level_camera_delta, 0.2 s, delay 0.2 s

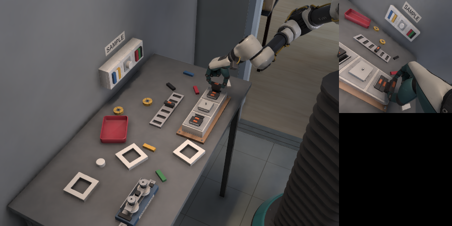R 189 946 1192, 0 100 0, -89 0 46, 26, tips 15 18 124, 15 73 125, 6 45 63, -10 42 56, -22 42 51. Base. Camera 1042, 0 68 73, 100 0 0

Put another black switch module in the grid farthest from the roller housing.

R500502500500499500485t501515498i502485497m500500500r500500500l500500500 B500500500
